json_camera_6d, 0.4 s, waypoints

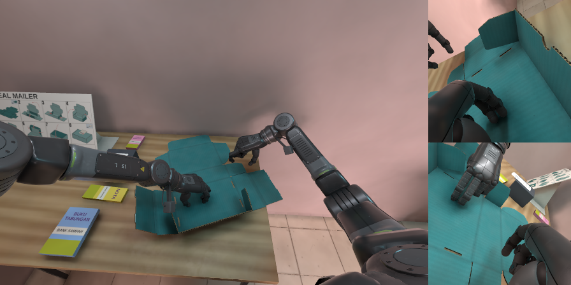R 106 79 724, -23 72 65, -97 -11 -22, 42, tips 15 5 123, 15 81 115, 6 44 75, -10 40 66, -22 39 60. L -65 211 649, 0 74 68, -93 26 -28, 40, tips 16 -19 124, 24 -74 125, 6 -74 124, -10 -41 61, -21 -40 55. Base. Camera 613, 0 -73 -68
{"right": {"position": [0.106, 0.079, 0.724], "rotation": [0.087, 0.680, -0.728, -0.970, -0.108, -0.217], "gripper": 0.042, "thumb": [0.015, 0.005, 0.123], "index": [0.015, 0.081, 0.115], "middle": [0.006, 0.044, 0.075], "ring": [-0.010, 0.040, 0.066], "little": [-0.022, 0.039, 0.060]}, "left": {"position": [-0.065, 0.211, 0.649], "rotation": [0.380, 0.626, -0.681, -0.925, 0.256, -0.280], "gripper": 0.040, "thumb": [0.016, -0.019, 0.124], "index": [0.024, -0.074, 0.125], "middle": [0.006, -0.074, 0.124], "ring": [-0.010, -0.041, 0.061], "little": [-0.021, -0.040, 0.055]}, "base": [0.000, 0.000, 0.000]}

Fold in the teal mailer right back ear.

{"right": {"position": [0.114, 0.105, 0.775], "rotation": [0.163, 0.671, -0.723, -0.976, 0.004, -0.217], "gripper": 0.023, "thumb": [0.016, 0.021, 0.114], "index": [0.017, 0.069, 0.105], "middle": [0.006, 0.044, 0.072], "ring": [-0.010, 0.041, 0.064], "little": [-0.021, 0.040, 0.058]}, "left": {"position": [-0.067, 0.221, 0.655], "rotation": [0.376, 0.627, -0.683, -0.927, 0.255, -0.276], "gripper": 0.036, "thumb": [0.015, -0.022, 0.124], "index": [0.023, -0.074, 0.125], "middle": [0.006, -0.073, 0.125], "ring": [-0.010, -0.041, 0.061], "little": [-0.021, -0.040, 0.056]}, "base": [0.000, 0.000, 0.000]}
